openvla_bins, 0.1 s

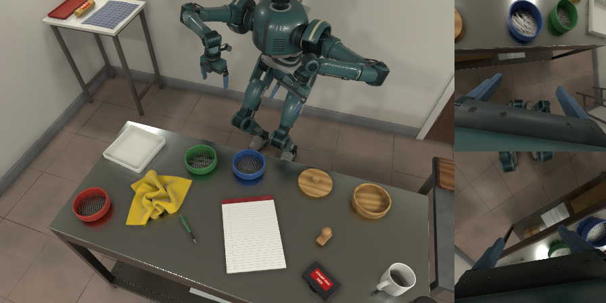R -54 -315 1455, 5 63 78, 80 45 -41, 110. L 237 -201 1389, -42 69 60, -74 -64 22, 110. Base. Camera 1162, -5 -63 -78

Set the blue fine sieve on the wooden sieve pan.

128 128 128 128 128 128 255 133 133 124 118 133 121 255 128 128 128
